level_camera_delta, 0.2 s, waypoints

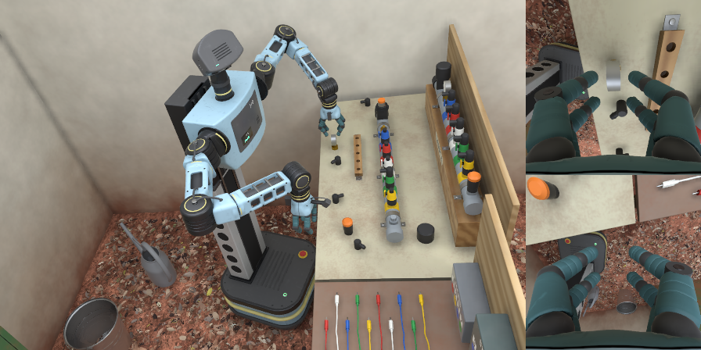R -93 1164 1004, 0 100 0, -30 0 -95, 35, tips 18 -25 131, 19 26 131, -19 25 131, -19 -25 131. L 45 1279 1609, 0 100 0, 98 0 -17, 34, tips 19 25 131, 19 -25 131, -19 -25 131, -19 25 131. Base. Camera 1380, -14 67 73, 98 20 0

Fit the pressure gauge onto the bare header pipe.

R500500500t500500500i500500500m500500500r500500500 L500504501500499500498t500498500i500503499m500503500r500497500 B500500500
